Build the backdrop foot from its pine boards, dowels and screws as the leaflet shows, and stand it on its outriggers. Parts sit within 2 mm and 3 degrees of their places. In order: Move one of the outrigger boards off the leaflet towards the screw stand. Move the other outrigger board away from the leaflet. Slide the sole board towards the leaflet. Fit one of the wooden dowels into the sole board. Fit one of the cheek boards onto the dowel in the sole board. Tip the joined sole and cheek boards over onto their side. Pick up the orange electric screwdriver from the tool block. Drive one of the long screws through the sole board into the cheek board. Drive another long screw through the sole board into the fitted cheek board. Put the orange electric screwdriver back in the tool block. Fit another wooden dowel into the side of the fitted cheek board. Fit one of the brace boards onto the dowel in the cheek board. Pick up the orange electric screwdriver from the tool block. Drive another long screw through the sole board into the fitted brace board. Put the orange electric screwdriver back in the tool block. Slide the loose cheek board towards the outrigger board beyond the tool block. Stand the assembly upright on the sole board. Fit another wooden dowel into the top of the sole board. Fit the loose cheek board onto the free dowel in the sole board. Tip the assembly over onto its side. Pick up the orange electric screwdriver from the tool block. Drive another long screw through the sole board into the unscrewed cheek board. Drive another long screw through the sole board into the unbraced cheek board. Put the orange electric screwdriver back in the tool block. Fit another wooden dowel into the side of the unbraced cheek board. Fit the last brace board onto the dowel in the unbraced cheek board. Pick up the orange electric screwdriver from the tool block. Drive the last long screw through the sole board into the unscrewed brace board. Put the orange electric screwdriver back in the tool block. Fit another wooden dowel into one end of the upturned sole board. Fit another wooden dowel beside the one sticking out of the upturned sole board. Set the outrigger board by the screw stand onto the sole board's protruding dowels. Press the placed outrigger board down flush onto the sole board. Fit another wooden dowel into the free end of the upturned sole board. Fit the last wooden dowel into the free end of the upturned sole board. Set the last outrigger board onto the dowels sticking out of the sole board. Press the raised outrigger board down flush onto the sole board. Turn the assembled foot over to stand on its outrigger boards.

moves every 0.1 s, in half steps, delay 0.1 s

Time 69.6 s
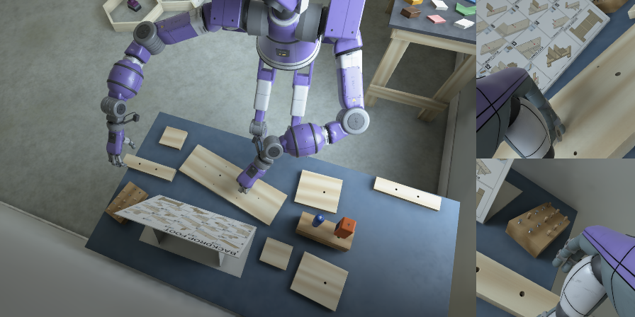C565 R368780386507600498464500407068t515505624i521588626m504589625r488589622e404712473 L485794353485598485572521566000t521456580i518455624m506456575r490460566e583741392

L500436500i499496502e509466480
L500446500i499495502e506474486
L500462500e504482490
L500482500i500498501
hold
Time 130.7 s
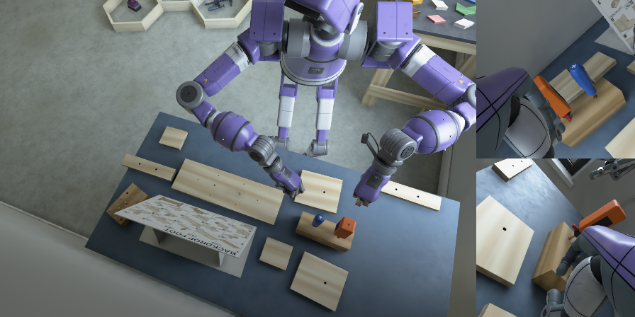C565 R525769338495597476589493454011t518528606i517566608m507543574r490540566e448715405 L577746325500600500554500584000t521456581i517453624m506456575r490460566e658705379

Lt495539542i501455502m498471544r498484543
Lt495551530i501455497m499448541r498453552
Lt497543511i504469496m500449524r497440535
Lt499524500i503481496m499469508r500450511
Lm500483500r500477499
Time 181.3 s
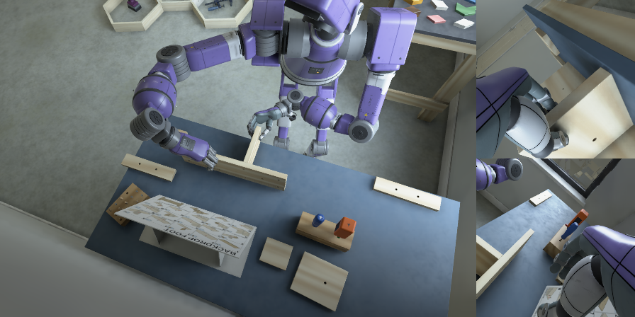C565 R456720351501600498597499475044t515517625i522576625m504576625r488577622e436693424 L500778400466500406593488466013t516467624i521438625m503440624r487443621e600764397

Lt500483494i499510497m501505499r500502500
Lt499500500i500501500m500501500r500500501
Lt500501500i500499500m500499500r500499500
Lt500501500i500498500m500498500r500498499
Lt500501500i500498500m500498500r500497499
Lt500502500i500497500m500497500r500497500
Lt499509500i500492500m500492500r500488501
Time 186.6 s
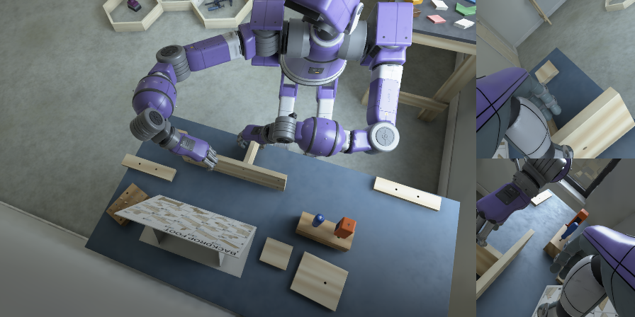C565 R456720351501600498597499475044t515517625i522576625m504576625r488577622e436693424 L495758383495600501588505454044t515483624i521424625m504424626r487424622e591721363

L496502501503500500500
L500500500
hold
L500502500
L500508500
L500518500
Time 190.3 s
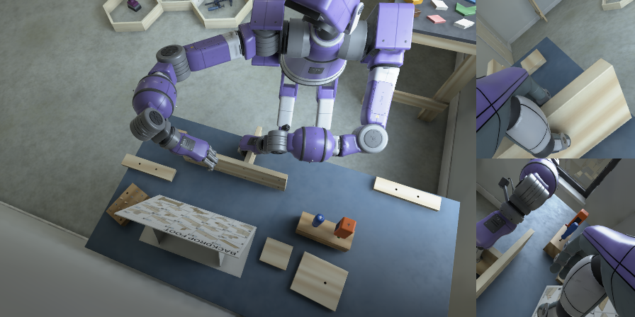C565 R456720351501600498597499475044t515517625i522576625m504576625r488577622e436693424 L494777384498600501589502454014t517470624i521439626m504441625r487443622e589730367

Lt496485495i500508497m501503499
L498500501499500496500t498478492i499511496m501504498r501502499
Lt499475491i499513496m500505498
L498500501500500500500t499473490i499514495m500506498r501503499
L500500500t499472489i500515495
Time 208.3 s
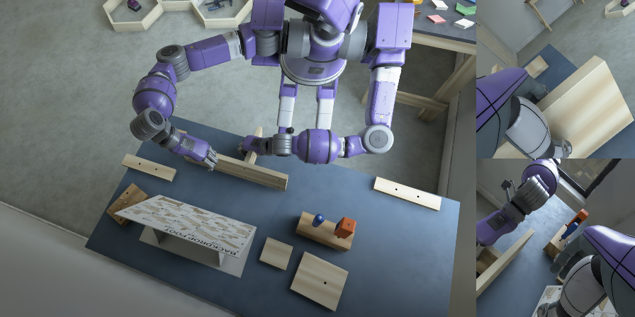C565 R456720351501600498597499475044t515517625i522576625m504576625r488577622e436693424 L495778384490599504587510452040t516481624i521425626m504426625r488428622e593729366

hold
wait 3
Lt499500500
L500498500
L500492500
L502482499
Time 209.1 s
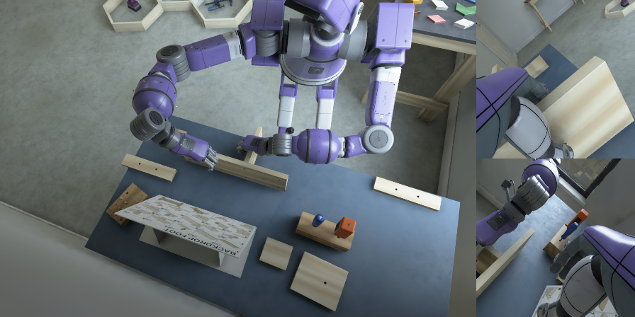C565 R456720351501600498597499475044t515517625i522576625m504576625r488577622e436693424 L495777384490599504587510452044t515483625i521424626m504424625r487423622e593729366

L504464499
L504448499
L506438498
L507438499
L506450498
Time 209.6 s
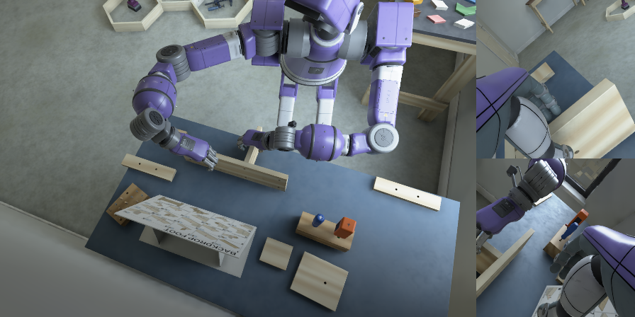C565 R456720351501600498597499475044t515517625i522576625m504576625r488577622e436693424 L496763383490599503587510452044t515483625i521424626m504424625r487423622e594722363

L503470498
L502486499e499486496
hold
hold
hold
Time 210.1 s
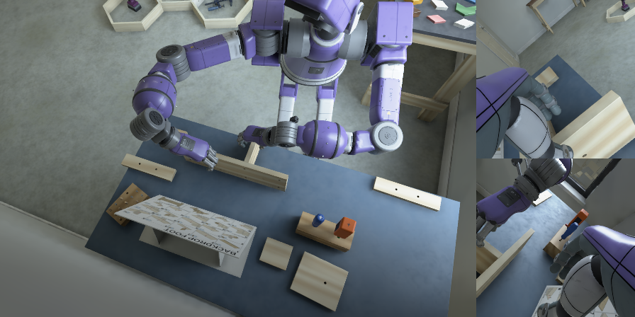C565 R456720351501600498597499475044t515517625i522576625m504576625r488577622e436693424 L497759383490599503587510452044t515483625i521424626m504424625r487423622e595719362

L500488500
L498470501
L498450501
L500438500
L500446500
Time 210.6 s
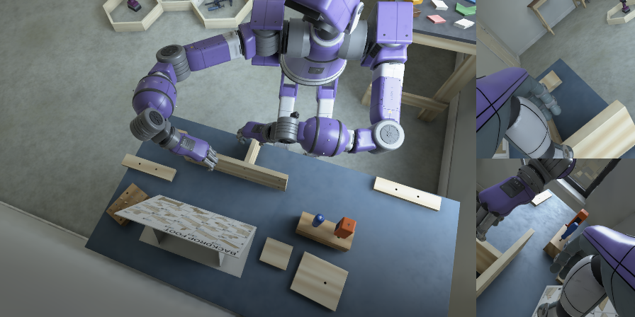C565 R456720351501600498597499475044t515517625i522576625m504576625r488577622e436693424 L497749383490599503587510452044t515483625i521424626m504424625r487423622e594715361

L500462500
L500482500
hold
hold
hold
B500502500
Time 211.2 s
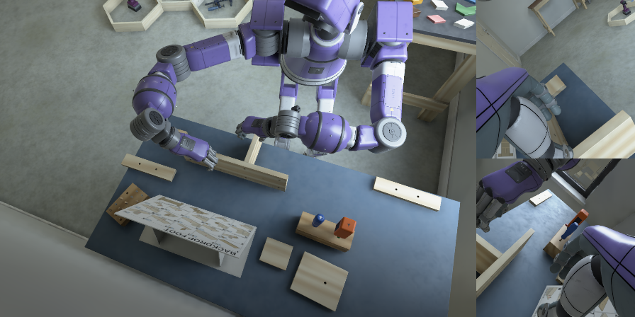C565 R456720351501600498597499475044t515517625i522576625m504576625r488577622e436693424 L497744383490599504587510452044t515483625i521424626m504424625r487423622e593712360

B501509501
B502516502
B502518502
B501514502
hold
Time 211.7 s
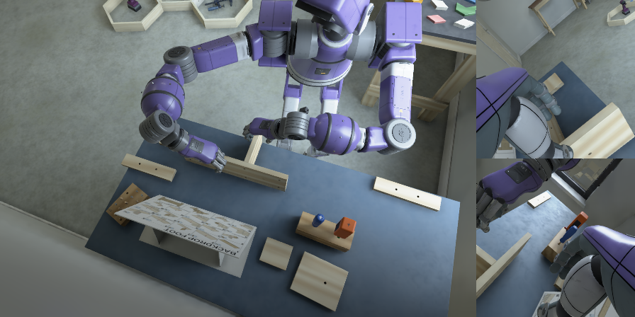C565 R464720349501600498597499476044t515517625i522576625m504576625r488577622e441693422 L504744381490599504588511453044t515483625i521424626m504424625r487423622e599712359

hold
hold
hold
hold
hold
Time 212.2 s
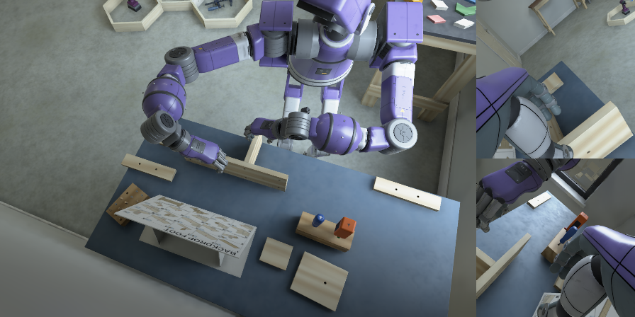C565 R464720349501600498597499476044t515517625i522576625m504576625r488577622e443693421 L504744381490599504588510453044t515483625i521424626m504424625r487423622e601712359

hold
hold
hold
L512492499
L528480497
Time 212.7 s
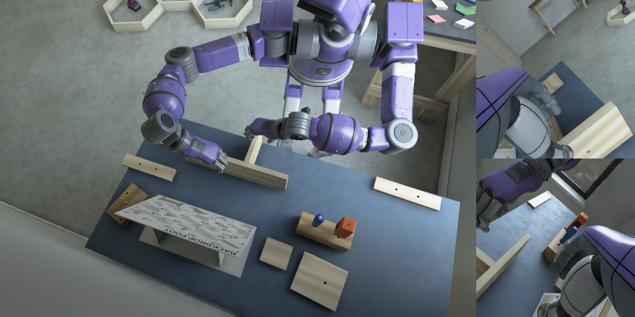C565 R464720349501600498597499476044t515517625i522576625m504576625r488577622e443693421 L504744381490599504588510453044t515483625i521424626m504424625r487423622e601712359

L548464494
L565452493
L574446491
L577444492
L578442490e571470501
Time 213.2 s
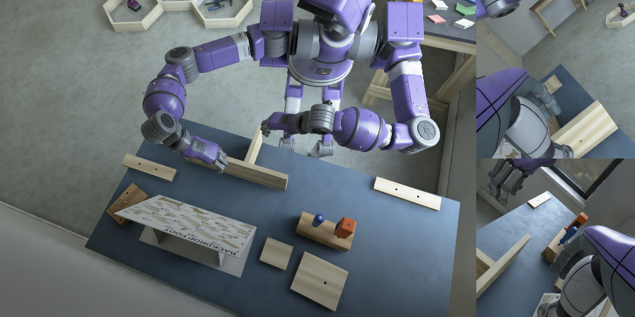C565 R464720349501600498597499476044t515517625i522576625m504576625r488577622e443693421 L520732379490599503588511453044t515483625i521424626m504424625r487423622e614708357

L580442489
L578442490
L577442492
L578442490
L580442489
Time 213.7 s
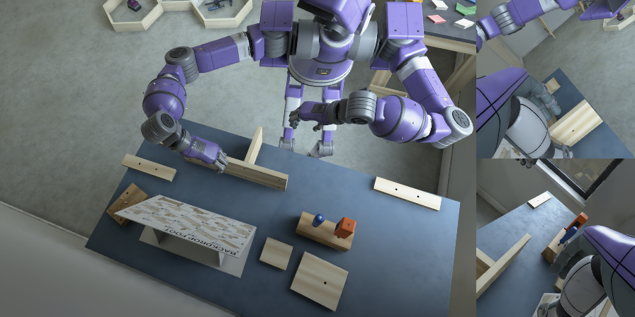C565 R464720349501600498597499476044t515517625i522576625m504576625r488577622e443693421 L544714376490599503588511453044t515483625i521424626m504424625r487423622e636700360

L578442490e559474521
L581440491e555472523
L581442491e552474525
L576444490
L574444488
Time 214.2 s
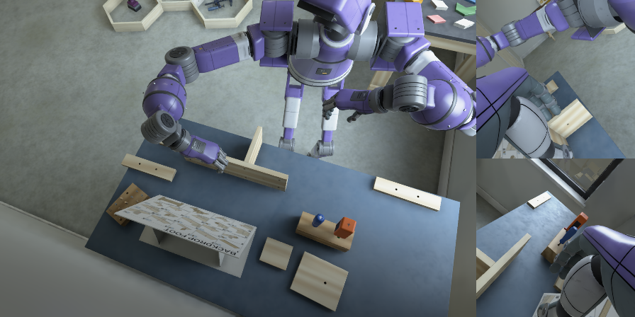C565 R464720349501600498597499476044t515517625i522576625m504576625r488577622e443693421 L564700374490599503588510453044t515483625i521424626m504424625r487423622e648695365

L570448489
L555460493
L535474496
L516486498
hold
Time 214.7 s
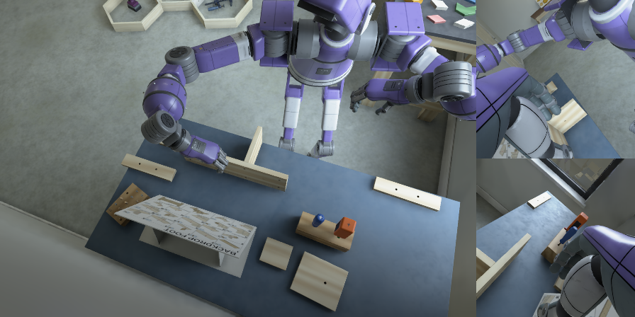C565 R464720349501600498597499476044t515517625i522576625m504576625r488577622e443693421 L579689372490599503588510453044t515483625i521424626m504424625r487423622e657691370

hold
R514502495500506500500t500498500i499503500m500503500r500502500
R532504486500514500500t500493500i499508500m500508500r500508500
R555508476500526500500t500488500i500513500m500513500r500513500
R573510467500536500500
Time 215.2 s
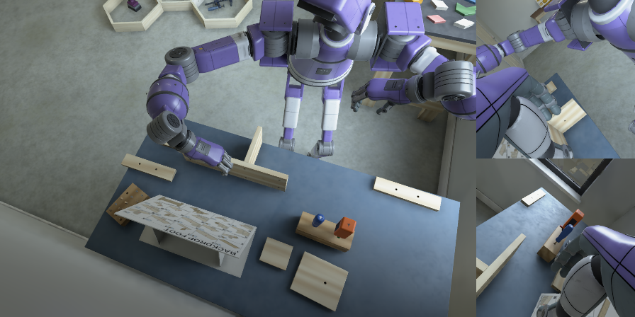C565 R471721346501600498594499465058t515511625i521584625m504584625r488584622e443693421 L579689372490599503588510453044t515483625i521424626m504424625r487423622e657691370

R582512462499540498500
R588514460499542498500
R591514461500542497500e509494478
R591514461500542497500
R590514459499542498500
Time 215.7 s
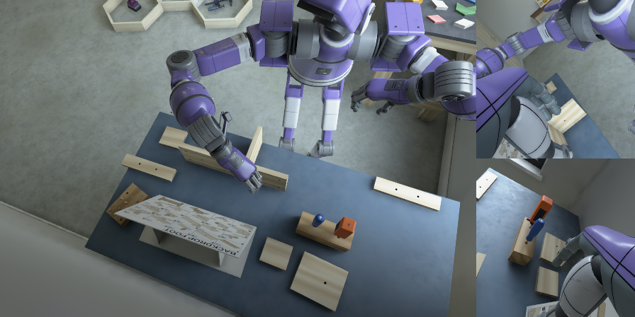C565 R495725335501600499573499431070t515505625i521589625m504589625r488590622e445693415 L579689372490599504588510453044t515483625i521424626m504424625r487423622e657691370

R590514459499542498500
R592512459500544500500
R591512458500544500500
R588514460497542500500e551488431
R588514460497542500500e559484429 Le501498502
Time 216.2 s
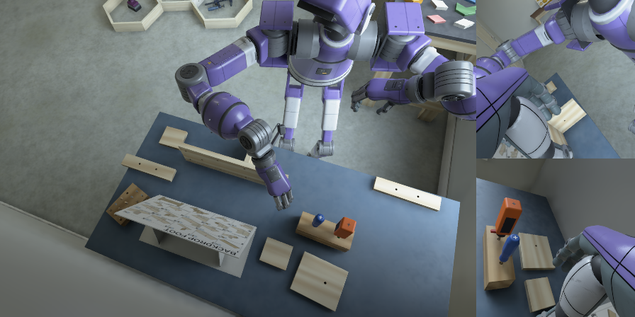C565 R517728324500600499543499410070t515505625i521589625m504589625r488590622e453691402 L579689372490599503588510453044t515483625i521424626m504424625r487423622e657691370

R588512460499544498500e571484428
R590512459499544498500
R590516459500542500500
R588514460500542500500
R591514461499544498500
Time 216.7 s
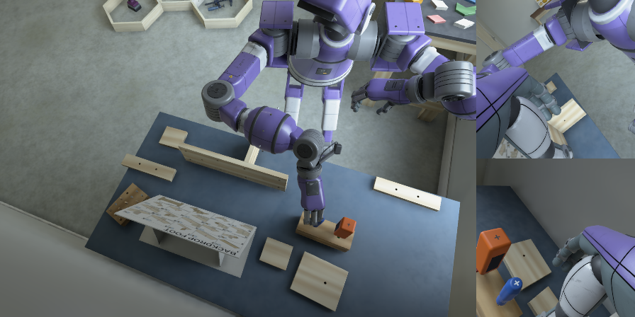C565 R544732312500600498500498400070t515505625i521589625m504589625r488590622e480688378 L578689372490599504588510453044t515483625i521424626m504424625r487423622e657690370

R588514460499542498500e619496452
R588514460500542500500
R582512465500540500500 L500500500
R562510473500530500500
R538506484497518500500
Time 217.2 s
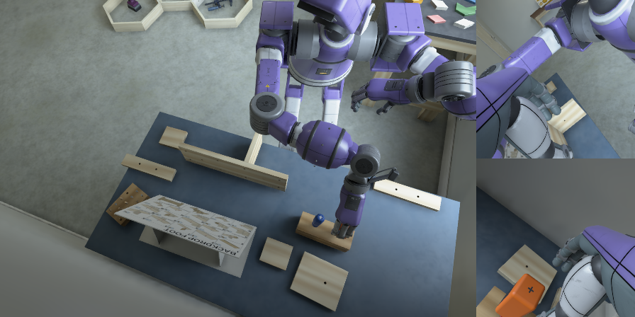C565 R565735303500600499466499406070t515505625i521589625m504589625r488590622e507688370 L579689372490599504588510453044t515483625i521424626m504424625r487423622e657690370

R517502492497508500500
R504500499500502500500
R500500500
R500500500
R500502500
R500508500
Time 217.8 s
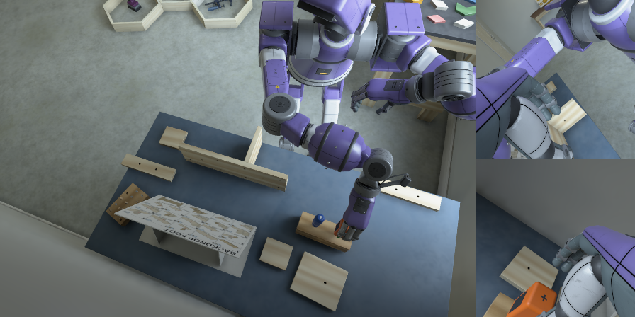C565 R568736301500600498460498408070t515505625i521589625m504589625r488590622e516689369 L578689372490599503588510453044t515483625i521424626m504424625r487423622e657690370

R500518500
R501532502500502500500
R500544503
R501552502e500520500
R500554500
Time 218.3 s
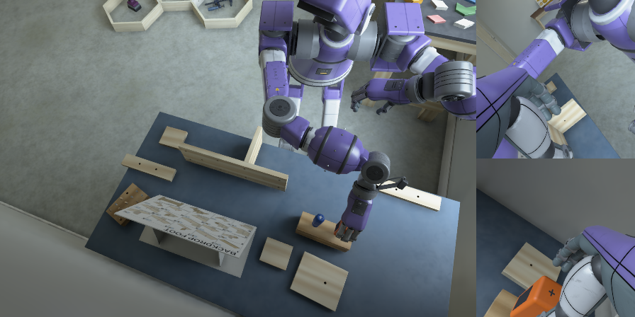C565 R569742302500600498460499409070t515505625i521589625m504589625r488590622e516693369 L579689372490599503588510453044t515483625i521424626m504424625r487423622e657690370

R500552500
R500546500
R500536500
R500524500
R500512500
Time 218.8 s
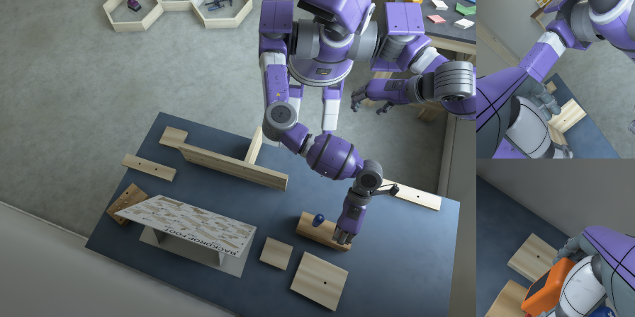C565 R569755302500600498459499409070t515505625i521589625m504589625r488590622e517699369 L578689372490599504588510453044t515483625i521424626m504424625r487423622e657690370

hold
hold
hold
Rt500505500i500495500m500495500r500495500
hold
Ri500495500m500495500r500495500
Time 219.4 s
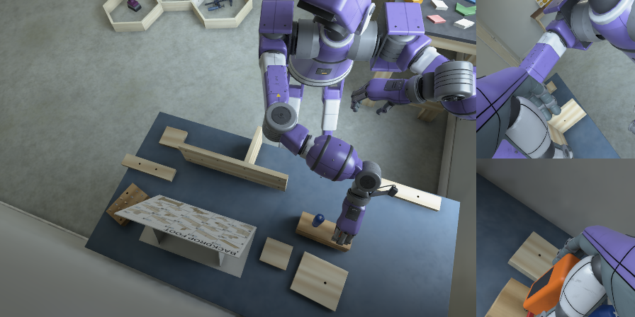C565 R569757302500600498459498409065t515507625i521587625m504587625r488587622e517700369 L578689372490599503588510453044t515483625i521424626m504424625r487423622e657690370

Rt500504500i500495500m500495500r500495500
Rt499504500i500495500m500495500r500495500
Rt499504500i500495500m500495500r500495500
Rt500504500i500495500m500495500r500495500
Rt500504500i500495500m500495500r500495500
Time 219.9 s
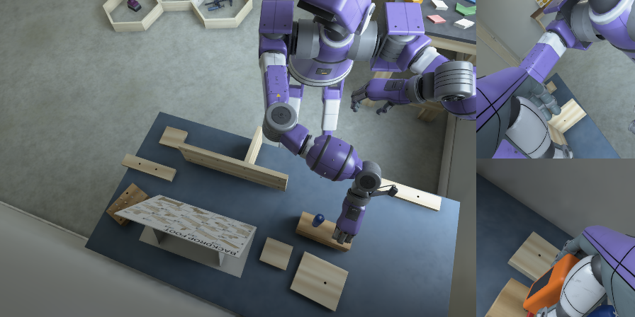C565 R569757302500600498459498409050t515513625i521578625m504578625r488579622e517700369 L578689372490599503588510453044t515483625i521424626m504424625r487423622e657690370

Rt500504500i500495500m500495500r500495500
Rt500504500i500495500m500495500r500495500
Rt500504500i500495500m500495500r500495500
Rt500504500i500499500m499500500r500495500
Rt501509498i500495499m500498499r500495500
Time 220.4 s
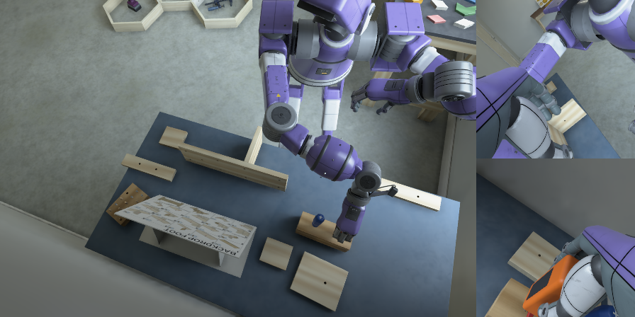C565 R568757302500600498459498409040t515518625i521572626m504573625r488571622e517700369 L578689372490599504588510453044t515483625i521424626m504424625r487423622e657690370

Rt503531491i499484495m500492497
Rt505547480i499472491m501485495r500493498
Rt506551474i499469488m500483494r500491497
Rt506552474i499467487m500482494
Rr501492498
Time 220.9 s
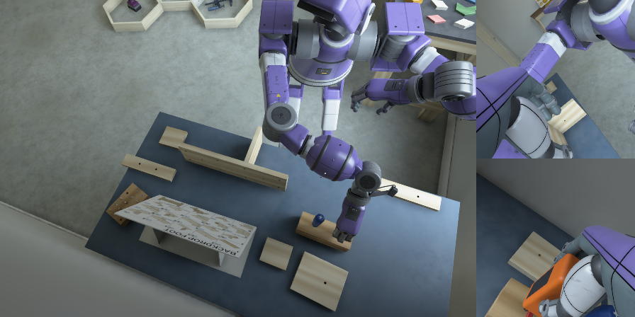C565 R569757302500600498460498409035t516522624i521572625m504572625r487569621e517700369 L578689372490599504588510453044t515483625i521424626m504424625r487423622e657690370

Rt505551474m501482494
hold
hold
R500488500
R500472500
R500452500t503552473
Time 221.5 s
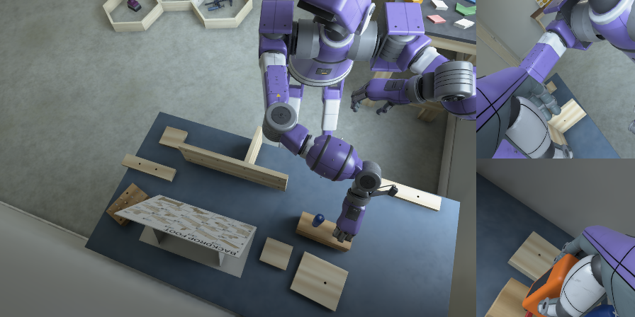C565 R569756302500600499459499409035t517521624i521571625m504571625r487568621e517700369 L578689372490599504588510453044t515483625i521424626m504424625r487423622e657690370

R500434503e497462500
R500426503e496456501
R498432501e498462501
R498448501e497476502
R500462500e500480503
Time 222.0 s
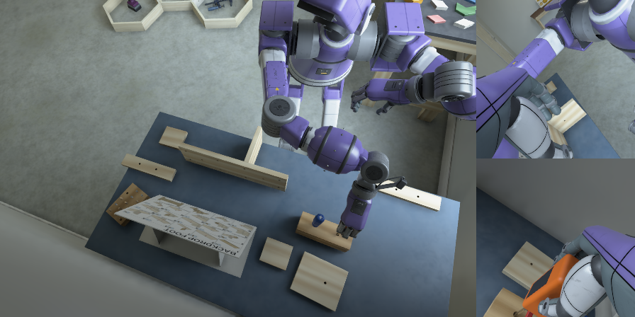C565 R568740302500600498460499409035t516521624i521571625m504571625r487568621e516691369 L578689372490599504588510453044t515483625i521424626m504424625r487423622e657690370

R501484502
hold
hold
hold
Rt503552473r500507500
Rr500510500
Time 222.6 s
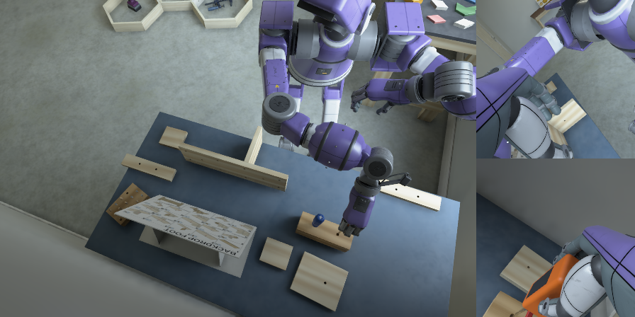C565 R569736302500600498460498409035t516521624i521571625m504571625r487568621e516689369 L578689372490599504588510453044t515483625i521424626m504424625r487423622e657690371

Rr500512499
Rt507551474m501480493r500505499
Rt509551474r500497500
Rt510550474r500493501
hold
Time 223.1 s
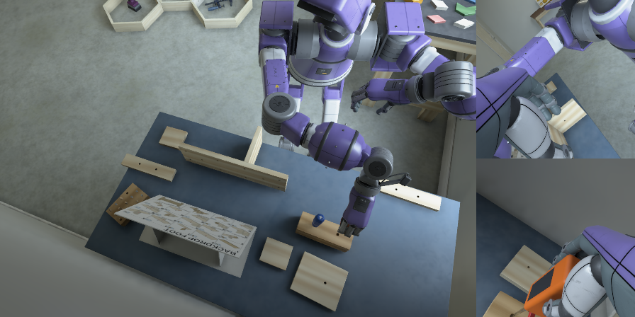C565 R569736302500600498460498409035t511522624i522571625m505573626r487577621e516689369 L578689372490599504588510453044t515483625i521424626m504424625r487423622e657690371

hold
hold
R497482500
R493462500498502501500
R490434503
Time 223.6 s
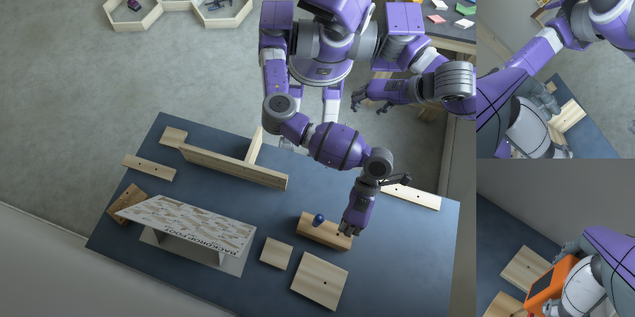C565 R568733302500600498459498409035t512522624i522571625m505573626r487573622e515687369 L579689372490599504588510453044t515483625i521424626m504424625r487423622e657690371

R488414504500504500500
R487402503e502448509
R485398504500504500500e504446512
R479404506500504500500e498448514
R470414507500504500500e493452513
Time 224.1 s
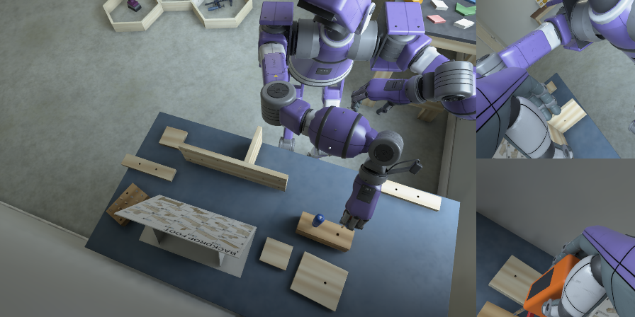C565 R565712303500600498456498410035t512522624i522571625m505573626r487573622e515677371 L578689372490599504588510453044t515483625i521424626m504424625r487423622e657690371

R449436512500504500500
R428466518501506502500
R412486520501506502500
R403496521500506500500
R400500524500506500500e409506522
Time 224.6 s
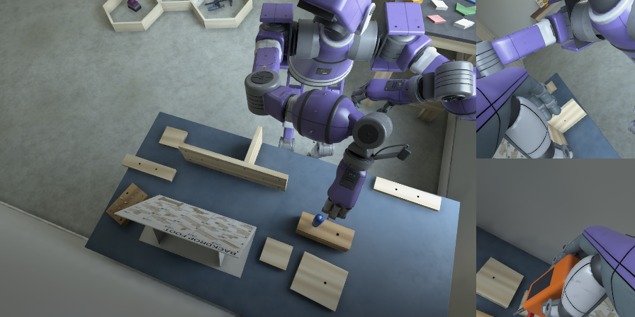C565 R547698307499600498452498412035t512522624i522571625m505573626r487573622e498671375 L578689372490599504588510453044t515483625i521424626m504424625r487423622e657690371

R400498524501506502500e415500530
R404498523503506500500e423504531
R401498523503506500500e424508536
R401498523500506500500e428510538
R401498523500506500500e432508542
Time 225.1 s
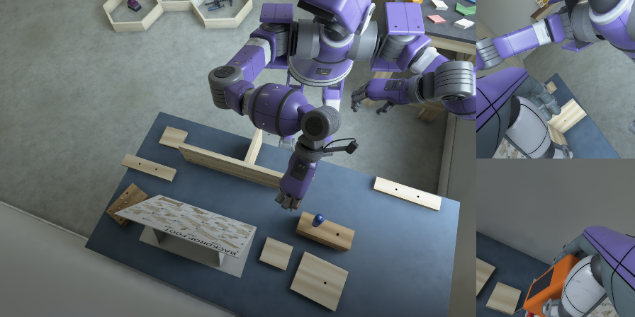C565 R519698314499600498447498415035t512522624i522571625m505573626r487573622e476673385 L578689372490599504588510453044t515483625i521424626m504424625r487423622e657690370

R401496523501506502500
R401498523501506502500
R404498523501506502500
R401498523501506502500
R403498521500506500500e452512552
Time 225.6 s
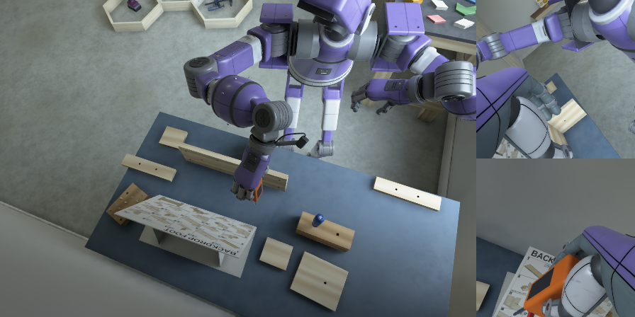C565 R492698320499600499442498418035t512522624i522571625m505573626r487573622e460676397 L578689372490599504588510453044t515483625i521424626m504424625r487423622e657690370

R403498521500506500500e458510550
R404496523501504502500e462512549
R403498524501504502500e466510548
R400498524500506500500e470512546
R401498523500506500500e474512542
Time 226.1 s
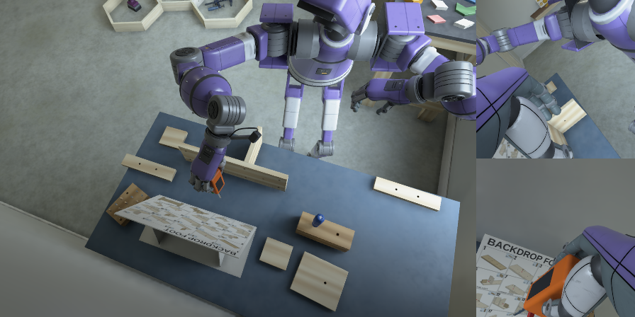C565 R467698326498600499439498421035t512522624i522571625m505573626r487573622e451679408 L578689372490599504588510453044t515483625i521424626m504424625r487423622e657690370

R406498522500504500500e480510536
R401498523501506502500e482508536
R404496523
R401496523500504500500
R400498524500506500500
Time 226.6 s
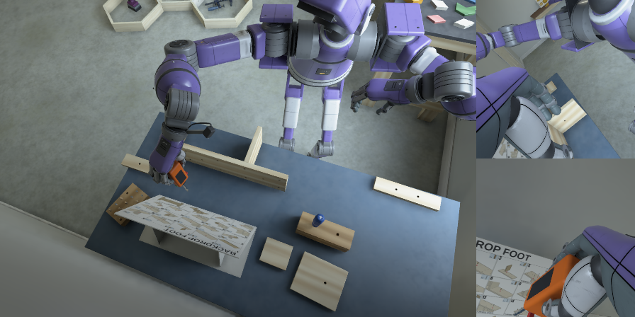C565 R437698333498600500435499424035t512522624i522571625m505573626r487573622e444682420 L578689372490599504588510453044t515483625i521424626m504424625r487423622e657690370

R403500524500506503500
R406498522500504503500
R403498521500506500500
R401496523500506500500e502488503
R406498522500504503500e504488495
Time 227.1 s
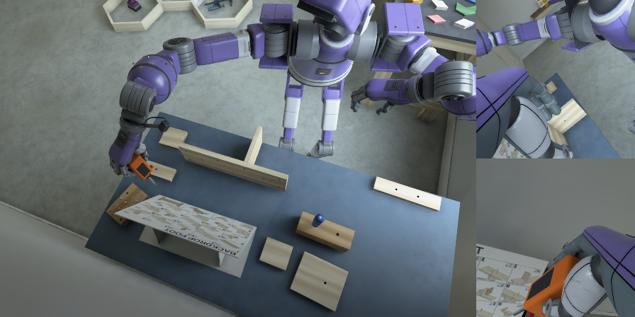C565 R412698339499600500431499427035t512522624i522571625m505573626r487573622e443683423 L578689372490599503588510453044t515483625i521424626m504424625r487423622e657690370

R410506521500504503500e506496488
R425522517501504502500e506504485
R447546510498504501500e496512498
R465574507498504501500e488528514
R479588506501504502500e487536523
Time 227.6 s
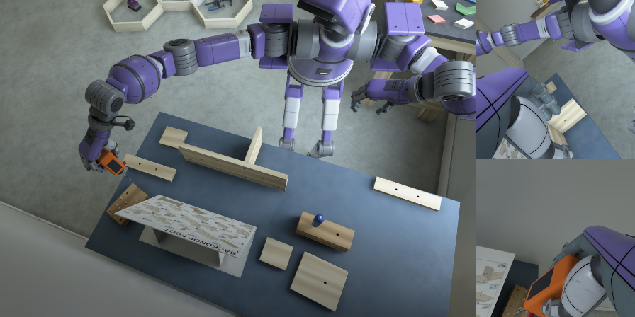C565 R390704344498600500429499430035t512522624i522571625m505573626r487573622e444683421 L578689372490599503588510453044t515483625i521424626m504424625r487423622e657690370

R485592504501504502500e489534521
R487596503e492532519
R490592503500502500500
R491584504
R494572502497502500500
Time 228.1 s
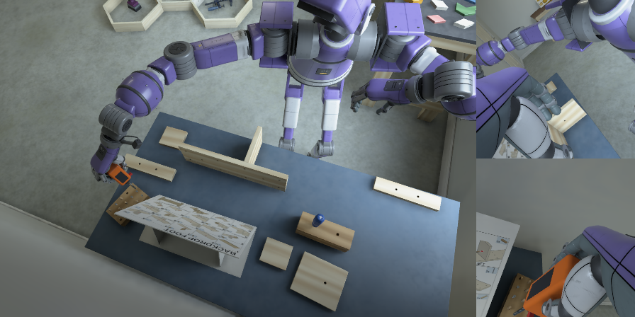C565 R385733345497600501427499432035t512522624i522571625m505573626r487573622e441694426 L578689372490599504588510453044t515483625i521424626m504424625r487423622e657690370

R497556500
R498542501
R500522500
R501510502
hold
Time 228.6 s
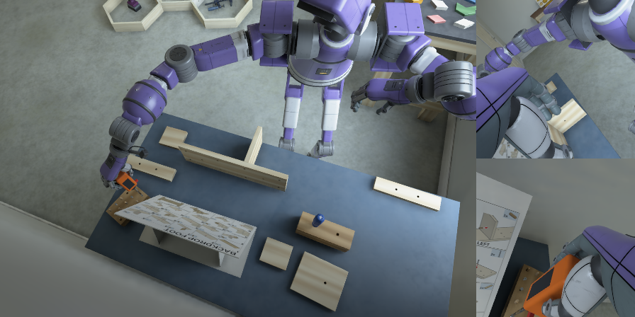C565 R384745345498600500426498433035t512522624i522571625m505573626r487573622e441697427 L578689372490599503588510453044t515483625i521424626m504424625r487423622e657690370

hold
hold
R500498500
R497500500
hold
R498500501
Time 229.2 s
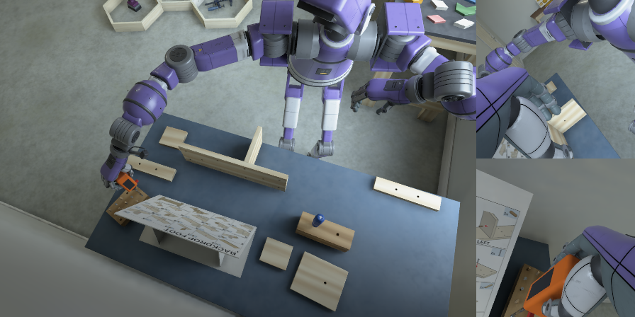C565 R384746345498600500426498433035t512522624i522571625m505573626r487573622e441697427 L578689372490599504588510453044t515483625i521424626m504424625r487423622e657690370

hold
hold
hold
R498500501
R498504501
R500508500
